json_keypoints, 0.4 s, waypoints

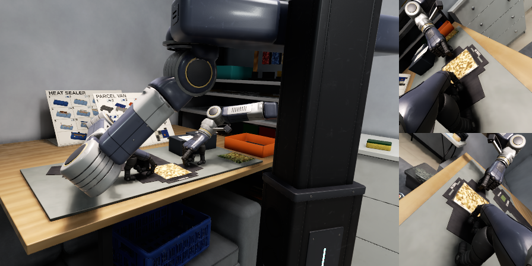R 462 78 6, -3 7 -100, -40 92 7, 25, tips 16 19 106, 16 75 108, 6 43 74, -10 40 66, -21 39 60. L 368 295 6, 3 -6 -100, -40 91 -7, 25, tips 16 -19 106, 16 -75 107, 6 -44 74, -10 -40 66, -21 -39 59. Base. Camera -548 382 363, 93 -30 -20, -30 -95 4
{"right": {"points": [465.6, 69.9, 125.8, 471.2, 57.0, 4.5, 453.2, 98.5, 7.8], "thumb": [16.1, 19.0, 106.2], "index": [16.2, 75.2, 107.6], "middle": [6.2, 43.4, 74.0], "ring": [-10.3, 40.0, 66.0], "little": [-21.3, 39.3, 59.5]}, "left": {"points": [364.4, 302.9, 125.7, 359.0, 316.2, 4.4, 377.2, 274.8, 7.5], "thumb": [16.3, -19.1, 106.1], "index": [16.4, -75.1, 107.4], "middle": [6.1, -43.5, 74.0], "ring": [-9.7, -40.0, 66.2], "little": [-21.3, -39.3, 59.3]}, "base": [0.0, 0.0, 0.000]}

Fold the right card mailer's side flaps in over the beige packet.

{"right": {"points": [462.1, 78.0, 123.6, 468.1, 65.5, 2.2, 449.5, 107.5, 5.7], "thumb": [16.2, 18.8, 106.4], "index": [16.0, 74.8, 107.7], "middle": [6.2, 43.4, 74.1], "ring": [-10.4, 40.1, 66.2], "little": [-21.0, 39.3, 59.5]}, "left": {"points": [368.3, 293.9, 123.3, 362.7, 306.7, 1.9, 381.0, 264.8, 5.3], "thumb": [16.4, -18.5, 106.7], "index": [16.5, -74.8, 108.1], "middle": [6.1, -43.6, 74.1], "ring": [-9.8, -40.5, 66.2], "little": [-20.4, -38.9, 58.5]}}
